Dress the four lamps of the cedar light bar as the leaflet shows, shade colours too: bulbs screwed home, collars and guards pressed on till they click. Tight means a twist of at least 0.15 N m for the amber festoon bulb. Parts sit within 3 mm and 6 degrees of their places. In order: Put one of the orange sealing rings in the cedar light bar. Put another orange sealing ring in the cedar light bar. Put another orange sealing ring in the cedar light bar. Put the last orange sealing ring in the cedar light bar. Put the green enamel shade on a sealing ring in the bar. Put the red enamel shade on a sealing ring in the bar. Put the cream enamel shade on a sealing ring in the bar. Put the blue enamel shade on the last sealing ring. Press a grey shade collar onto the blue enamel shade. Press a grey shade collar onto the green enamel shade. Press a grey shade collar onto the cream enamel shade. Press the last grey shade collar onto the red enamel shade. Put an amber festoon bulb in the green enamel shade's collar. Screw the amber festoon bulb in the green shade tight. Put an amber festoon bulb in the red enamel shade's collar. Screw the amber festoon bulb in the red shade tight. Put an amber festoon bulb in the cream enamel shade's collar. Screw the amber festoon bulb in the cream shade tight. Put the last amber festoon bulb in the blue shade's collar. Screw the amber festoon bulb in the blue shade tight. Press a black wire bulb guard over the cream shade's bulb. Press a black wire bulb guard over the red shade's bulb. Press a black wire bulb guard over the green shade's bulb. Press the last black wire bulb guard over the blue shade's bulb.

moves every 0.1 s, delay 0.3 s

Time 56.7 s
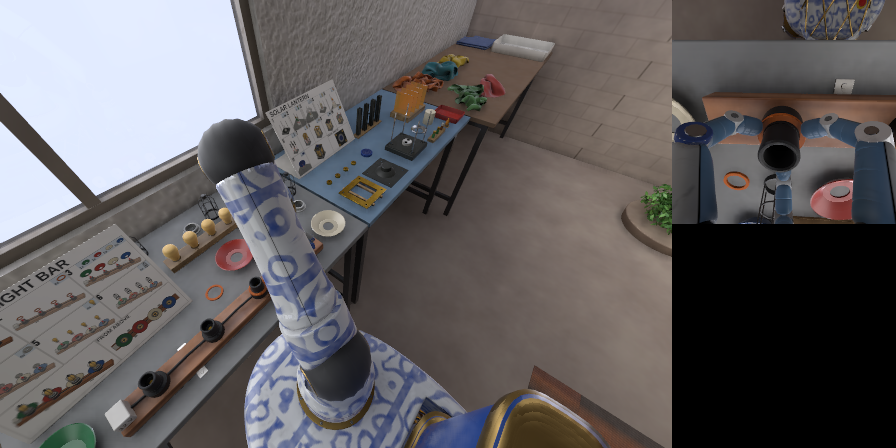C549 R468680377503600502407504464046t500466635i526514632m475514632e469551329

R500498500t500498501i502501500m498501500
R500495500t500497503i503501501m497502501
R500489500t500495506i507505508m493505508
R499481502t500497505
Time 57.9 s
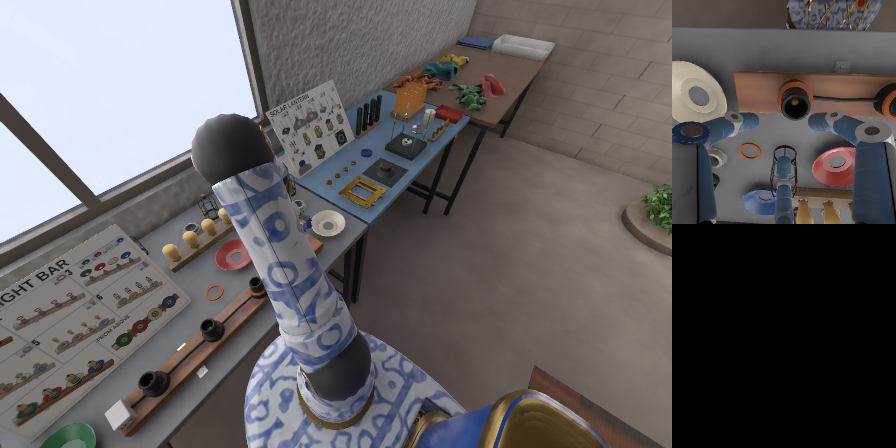C549 R464665389503600501409503459061t500461641i533519640m467519640e470550329

R485522547501493502500
R488525537501495502500
R491526527501497502500
R495522517
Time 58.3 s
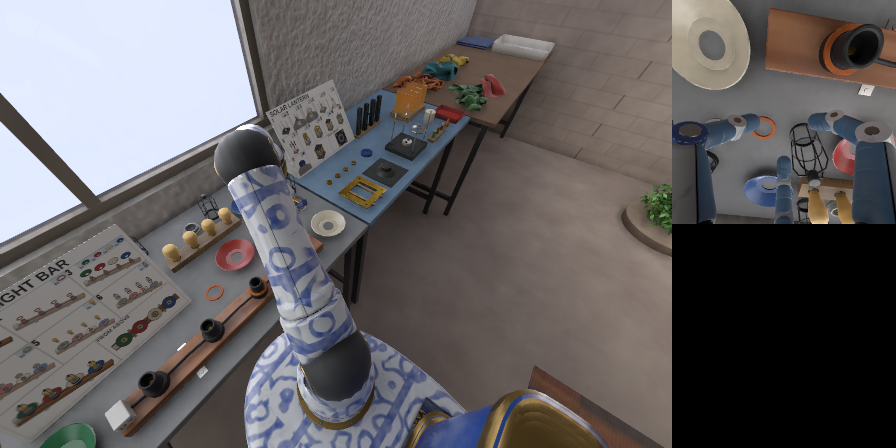C549 R457670410501600499414500449061t500462640i533519640m467519640e468567344

R497516508e496515506
R498509503
R500505501
hold
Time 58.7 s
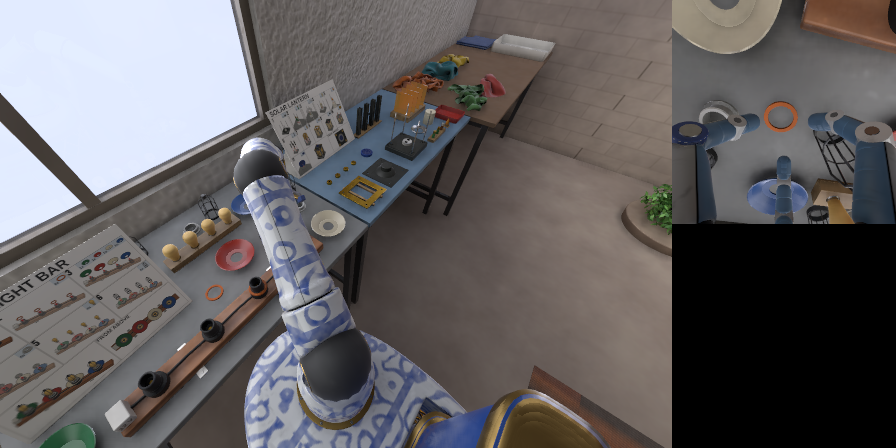C549 R454680420500600499416499445061t500462640i533519640m467519640e468578351

hold
hold
hold
R500500500
